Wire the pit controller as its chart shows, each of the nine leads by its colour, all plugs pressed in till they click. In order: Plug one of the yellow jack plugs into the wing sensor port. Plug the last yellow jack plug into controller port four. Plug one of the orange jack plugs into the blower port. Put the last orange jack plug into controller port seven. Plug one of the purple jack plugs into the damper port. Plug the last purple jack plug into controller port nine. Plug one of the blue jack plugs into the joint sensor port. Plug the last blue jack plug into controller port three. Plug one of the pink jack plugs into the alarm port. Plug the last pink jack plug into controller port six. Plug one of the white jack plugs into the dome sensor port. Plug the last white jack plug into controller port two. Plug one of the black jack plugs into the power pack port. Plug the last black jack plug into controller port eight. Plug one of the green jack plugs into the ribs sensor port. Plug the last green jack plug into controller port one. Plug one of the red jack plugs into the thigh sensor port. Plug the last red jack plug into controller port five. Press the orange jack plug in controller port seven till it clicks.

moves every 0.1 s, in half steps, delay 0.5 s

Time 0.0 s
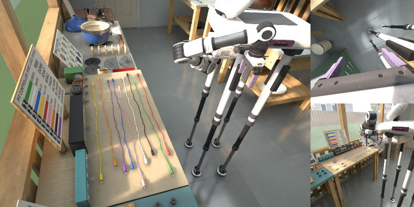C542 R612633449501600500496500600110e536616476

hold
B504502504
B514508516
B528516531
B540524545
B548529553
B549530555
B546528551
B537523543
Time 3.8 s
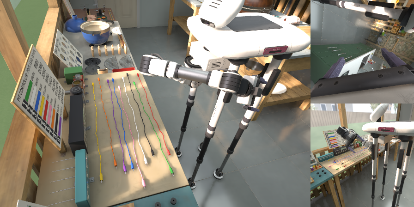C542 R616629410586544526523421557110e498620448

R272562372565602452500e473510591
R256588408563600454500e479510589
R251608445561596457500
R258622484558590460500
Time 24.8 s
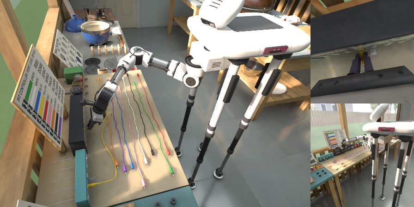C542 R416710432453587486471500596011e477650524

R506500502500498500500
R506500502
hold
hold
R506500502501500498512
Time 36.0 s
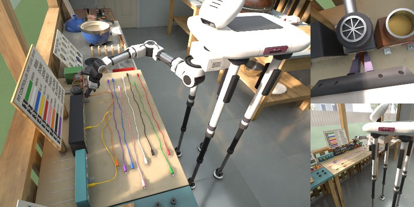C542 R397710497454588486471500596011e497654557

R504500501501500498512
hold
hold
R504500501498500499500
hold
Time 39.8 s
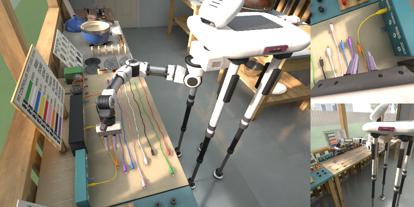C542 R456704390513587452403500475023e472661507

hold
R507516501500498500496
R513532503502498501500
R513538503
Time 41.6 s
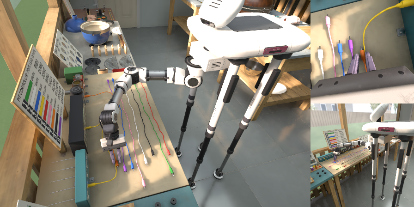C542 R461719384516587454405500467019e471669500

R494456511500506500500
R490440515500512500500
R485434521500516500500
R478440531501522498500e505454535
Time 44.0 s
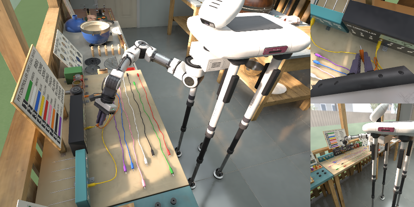C542 R433696428466587464427500568011e483644534

R475522544500530500500
R479520539500526500500
R483516530502520501500e502496501
R490508515
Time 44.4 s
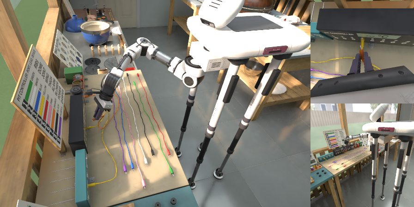C542 R426698439458587473447500585011e485641538

R496502505500504500500
hold
hold
R495504516
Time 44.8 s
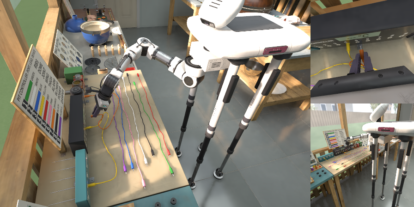C542 R421702448453587483466500594011e486642540

R486510533
R481516546
R479520545e514510524
R481522533
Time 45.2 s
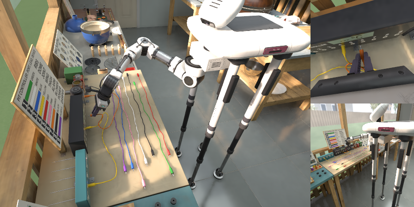C542 R420703450452587486471500596011e486642540

R481522518
R478516505
R475508495
R475502493
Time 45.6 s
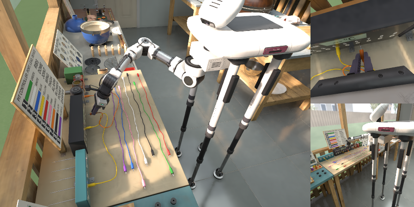C542 R417705456452587485471500596011e488644543

R474500491
R469500490
R465498489
R469502490
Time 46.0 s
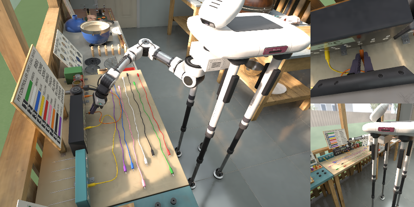C542 R413709461452587485471500596011e488646545

R479504494
hold
hold
R496504499500500503500e502496501
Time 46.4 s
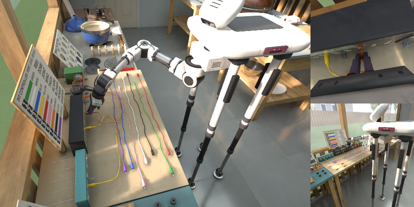C542 R410709460454588486471500596012e486648542

R502502501500500500500e505490504
R504502501
hold
hold
R504502501501500498512
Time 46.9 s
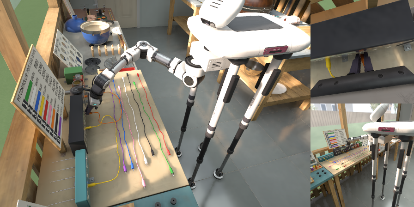C542 R407709459454588486471500596011e485648541

hold
hold
hold
R506488502
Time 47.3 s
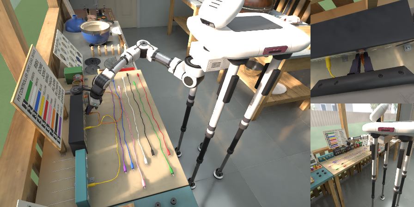C542 R407709459453587486471500596011e486647541

R516470505
R529452515500502500500
R538440526500508500500
R532448544500516500500e534460531
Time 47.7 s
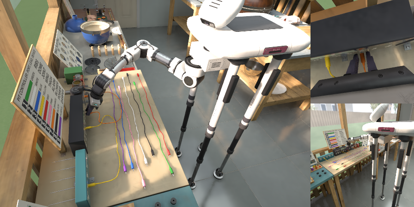C542 R408709459454588486471500596023e486647541

R516470559500528500500e533468529
R503492572500536500500e528478525
R501500575500538500500e525486523
R501500575500536500500e524488522
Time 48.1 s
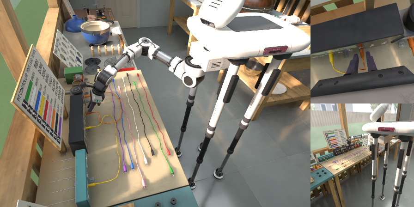C542 R412702461453588487472500596023e488644543

R501502575500536500500e523486519
R499502574500538500500e520490516
R501502575500538500500e515512520
R501500575500538500500e512524523
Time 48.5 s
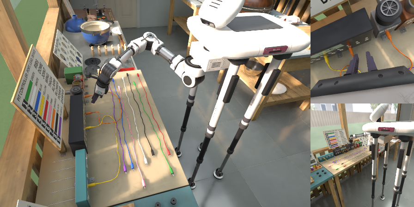C542 R415696474451587496492500600023e494637549

R501500575500538500500e514518521
R501500575502538501500e514502514
R502500574502536501500e516496513
R502500574501536498500e512492507
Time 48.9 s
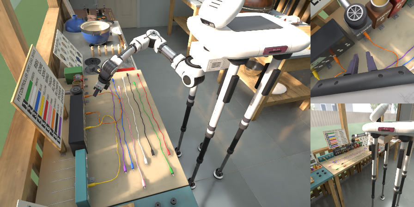C542 R415697490452587509519500598023e499635554

R502502574501538498500
R502502574502538501500
R504502575502538501500
R504504575500538500500e509498508
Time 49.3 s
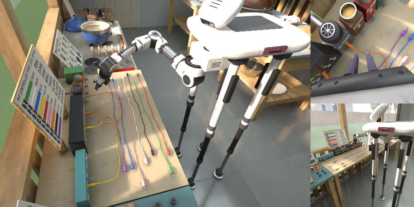C542 R416697505456587522545500589023e502638558

R503510572500536500500e506498505
R505516571500536500500e505506507
R506524569500536500500e501514506
R504530568503534500500e499516504
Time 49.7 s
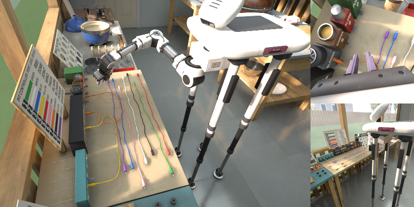C542 R416697521463587533567500574023e505637560

R504534565503532500500e499516504
R503534557500530500500
R503528544500524500500
R501518527500514500500
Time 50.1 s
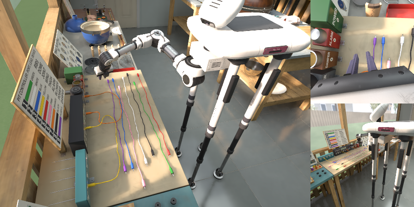C542 R417699536473587542584500554023e507638562

R501508511
R500502503
hold
hold
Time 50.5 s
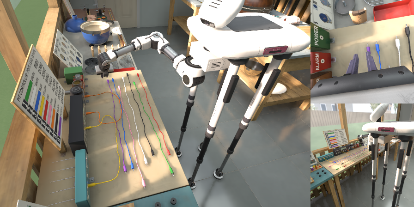C542 R418706549484587547594500533023e506642563

R509512505500502500500
R517526511
R518532512500502500500
R514530511500502500500
R511528506e503510505
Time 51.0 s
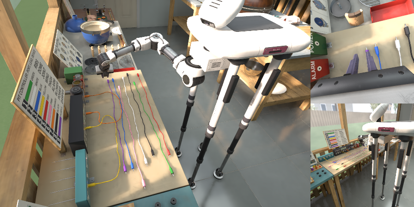C542 R418708551486587548596500529023e506643563

R503526503e497508500
R500524500e497510500
R500522500e497510500
R500514500
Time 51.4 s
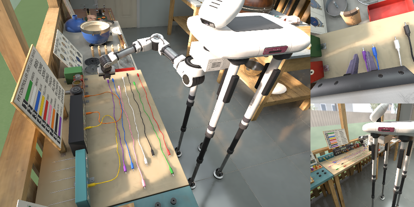C542 R421713553486587548596500528023e508645565

hold
hold
hold
R500500500500500500477
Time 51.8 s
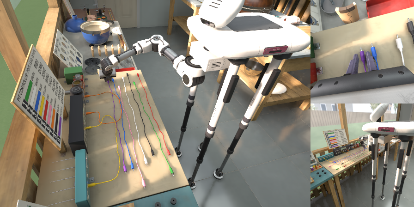C542 R421718554487587548596500527023e508648566

hold
hold
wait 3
R498490499500496500500
R494472495500488500500
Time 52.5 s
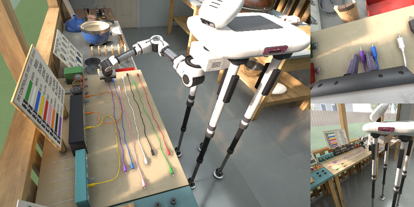C542 R421719554486587548596500527023e508648566

R489458491500480500500
R486454489500476500500
R481456485500472500500e510474500
R480460484500468500500e512478502
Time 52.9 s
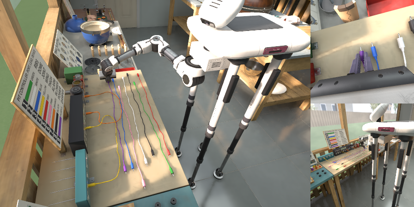C542 R421719554486587548596500527011e508648566

R478464482500464500500e513482503
R478472480500462500500e513490506
R478478480499462502500e511494506
R478482480499462502500e511496506
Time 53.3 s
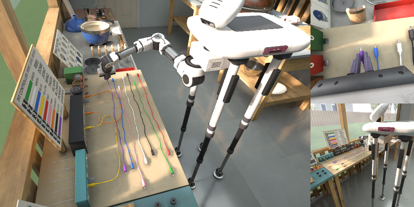C542 R419711552480587545591500541011e509645566

R480488481500464500500
R481492482500466500500
R481496482500468500500
R481498482500468500500
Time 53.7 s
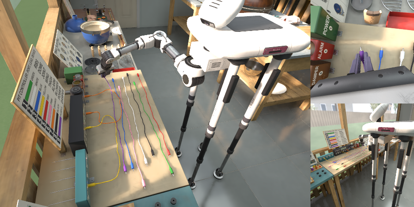C542 R414704548469587539577500564011e512641567

R481502482500466500500
R483502483499466502500
R483502483499468502500e502510504
R484502482500468500500e499508502
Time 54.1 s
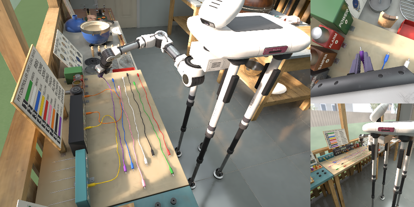C542 R410702544460587529559500581011e513641568

R484504482502468501500e499510502
R484504482500468500500
R484502482500468500500
R482502481499468502500
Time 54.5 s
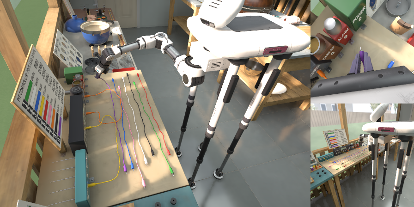C542 R406702540454587519537500593011e514645569

R482502481499468502500
R484502482500468500500
R484502482500468500500e488516496
R485502480500468500500e487516494
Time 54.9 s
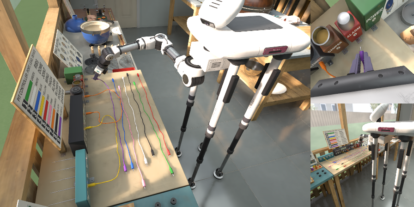C542 R403703536451587508515500599011e514647570

R487502484500470500500e493514497
R490504487500476500500
R493502492500484500500
hold
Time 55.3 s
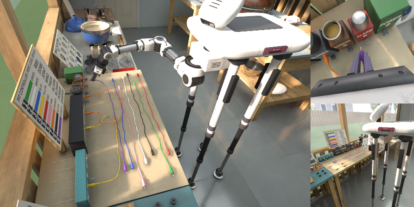C542 R400703533450587497495500600011e512651570

hold
hold
R503504487
R504510473
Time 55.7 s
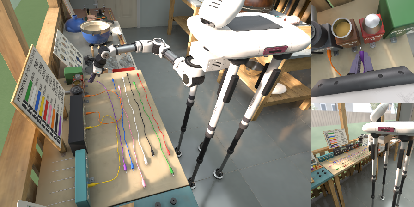C542 R397704529452587487474500597011e510654569

R503518464
R502522466
R499524473
R495520481
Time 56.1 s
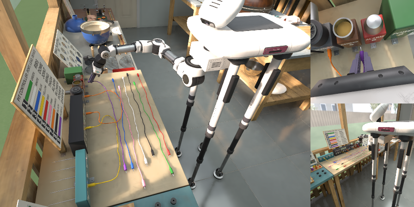C542 R397704529452587485471500596011e510655568

R484512487e488500490
R478504490
R475500493
R475500493
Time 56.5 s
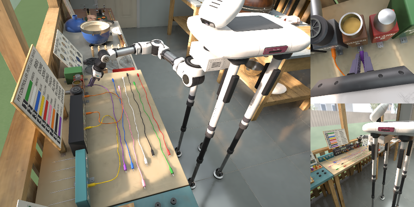C542 R398708522452587486471500596011e508656567

R472500490
R472500490
R474500491
hold
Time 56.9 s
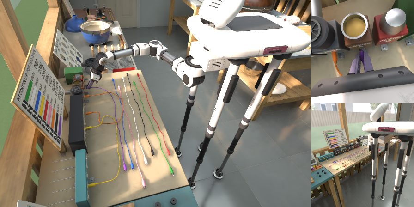C542 R394710519453587486471500596011e505657565

hold
hold
hold
R494500498499498504500
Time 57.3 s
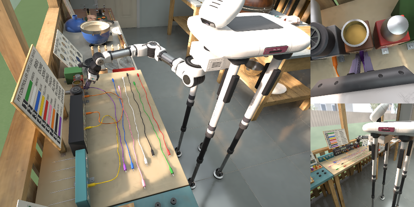C542 R391710519454588486471500596011e501658562

R504500501499498502500
R506500499500500500500
R506500499
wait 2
R506500499501498498512
